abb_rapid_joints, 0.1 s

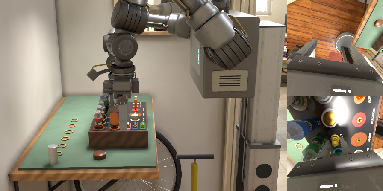R joints 99 30 -116 119 -68 -3 -94, 447 -219 115, 0 -1 -100, -100 1 0, 31. L joints 140 -13 137 134 37 18 162, 388 358 273, 0 0 -100, 0 -100 0, 110. Torso joints 805. Base. Camera 336 1381 644, 0 -96 -29, -100 1 -2
T_ROB_R: MoveAbsJ [99.4,30.5,-116.3,118.5,-67.8,-2.7,-94.0], vmax, fine, tool0;
T_ROB_R: g_MoveTo 31.4;
T_ROB_L: MoveAbsJ [140.5,-13.5,136.8,133.7,36.5,17.9,162.1], vmax, fine, tool0;
T_ROB_L: g_MoveTo 110.0;
Set_torso [805.0];
Set_base [0.0,0.0,0.0];

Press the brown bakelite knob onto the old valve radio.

T_ROB_R: MoveAbsJ [99.9,30.5,-116.0,119.0,-68.1,-2.2,-93.6], vmax, fine, tool0;
T_ROB_L: MoveAbsJ [140.4,-13.4,136.8,133.7,36.5,17.8,162.1], vmax, fine, tool0;
Set_base [-0.1,0.0,0.0];
